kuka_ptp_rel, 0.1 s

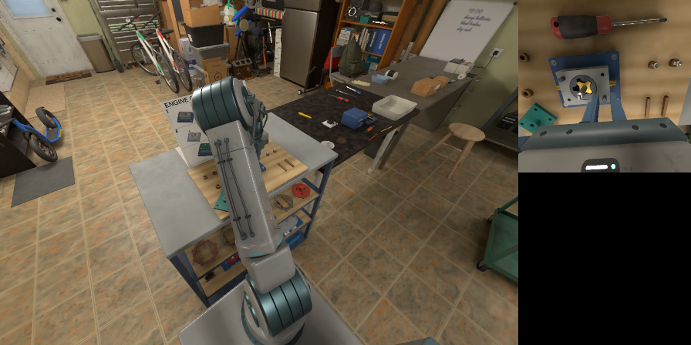R joints 9 38 -32 93 22 57 -48, 524 -287 72, -1 0 -100, -2 -100 0, 20. Torso joints 529. Base. Camera -11 100 643, 56 -43 -70, -61 -79 0

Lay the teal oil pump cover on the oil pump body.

PTP_REL {A1 -0.85, A2 -1.19, A3 -0.07, A4 1.17, A5 -0.59, A6 -0.15, A7 0.00}
